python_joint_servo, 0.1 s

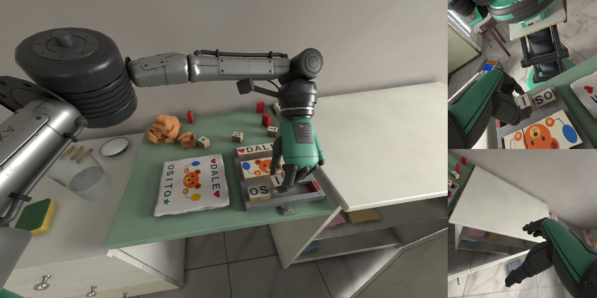R joints 75 129 -22 119 124 -78 10, 353 -408 312, 0 0 -100, 100 0 0, 96, tips 15 -12 123, 21 106 124, 4 106 125, -13 107 122, -28 104 102. L joints 120 11 -105 77 142 -94 -94, 439 -19 69, -6 16 -98, 93 37 0, 14, tips 15 -27 124, 15 -66 125, 7 -45 63, -10 -43 56, -22 -42 51. Torso joints 128. Base. Head 15 28. Camera 212 23 375, 68 22 -70, 24 -97 -7
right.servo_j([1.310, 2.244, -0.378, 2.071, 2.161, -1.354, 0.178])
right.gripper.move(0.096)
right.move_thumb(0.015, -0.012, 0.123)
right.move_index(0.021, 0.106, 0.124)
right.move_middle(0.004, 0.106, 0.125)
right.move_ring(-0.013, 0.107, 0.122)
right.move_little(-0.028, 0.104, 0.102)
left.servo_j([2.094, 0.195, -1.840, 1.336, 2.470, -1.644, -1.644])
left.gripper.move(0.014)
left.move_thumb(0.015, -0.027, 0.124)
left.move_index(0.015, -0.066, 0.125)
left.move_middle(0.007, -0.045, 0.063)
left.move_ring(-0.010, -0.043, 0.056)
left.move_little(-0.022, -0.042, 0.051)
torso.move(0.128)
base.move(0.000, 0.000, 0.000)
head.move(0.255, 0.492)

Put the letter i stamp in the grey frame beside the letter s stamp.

left.servo_j([2.090, 0.195, -1.842, 1.337, 2.467, -1.640, -1.646])
left.gripper.move(0.000)
left.move_thumb(0.016, -0.041, 0.120)
left.move_index(0.017, -0.052, 0.121)
left.move_ring(-0.010, -0.044, 0.055)
left.move_little(-0.021, -0.041, 0.051)
